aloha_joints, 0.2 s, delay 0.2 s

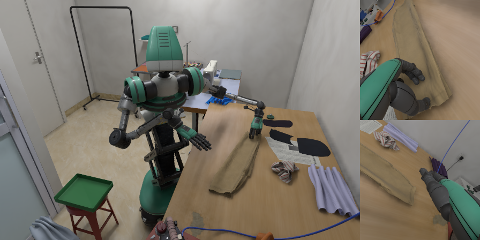R joints 46 32 -39 124 41 -83 24, 466 -32 1005, 12 9 -99, 81 56 15, 30, tips 56 104 74, 27 144 97, 4 154 102, -18 145 98, -40 123 85. L joints -19 55 32 82 94 -81 -79, 338 537 820, -1 1 -100, -62 78 1, 36, tips 15 -21 124, 24 -73 125, 6 -73 125, -10 -40 66, -22 -39 59. Torso joints 269. Base. Camera 1289 -510 1731, -77 38 -51, 45 89 -1
[-0.326, 0.965, 0.560, 1.438, 1.643, -1.410, -1.375, 0.38, 0.015, -0.021, 0.124, 0.024, -0.073, 0.125, 0.006, -0.073, 0.125, -0.010, -0.040, 0.066, -0.022, -0.039, 0.059, 0.807, 0.562, -0.688, 2.173, 0.712, -1.451, 0.426, 0.31, 0.056, 0.104, 0.074, 0.027, 0.144, 0.097, 0.004, 0.154, 0.102, -0.018, 0.145, 0.098, -0.040, 0.123, 0.085, 0.269, 0.000, 0.000, 0.000]

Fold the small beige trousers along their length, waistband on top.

[-0.324, 0.963, 0.555, 1.432, 1.642, -1.408, -1.380, 0.38, 0.015, -0.021, 0.124, 0.024, -0.073, 0.125, 0.006, -0.072, 0.125, -0.010, -0.041, 0.066, -0.021, -0.040, 0.059, 0.808, 0.561, -0.689, 2.172, 0.712, -1.451, 0.427, 0.31, 0.056, 0.104, 0.074, 0.027, 0.144, 0.097, 0.004, 0.154, 0.102, -0.018, 0.145, 0.098, -0.040, 0.123, 0.085, 0.269, 0.000, 0.000, 0.000]
